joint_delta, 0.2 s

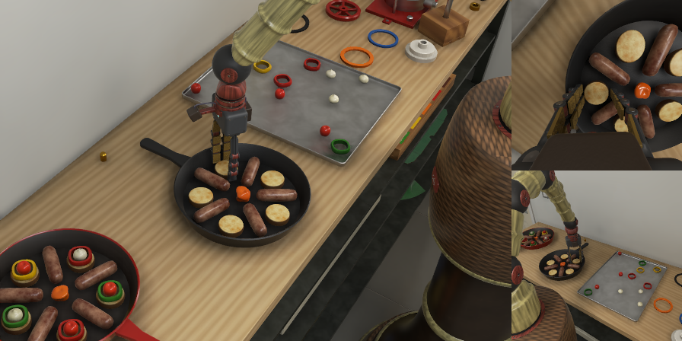R joints 4 42 35 71 0 33 150, 669 -48 34, 0 0 -100, -43 90 0, 58. Torso joints 411. Base. Camera 621 1237 1226, -1 -73 -68, -100 -5 7

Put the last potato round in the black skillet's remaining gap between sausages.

R500492499505500505500501 B500500500
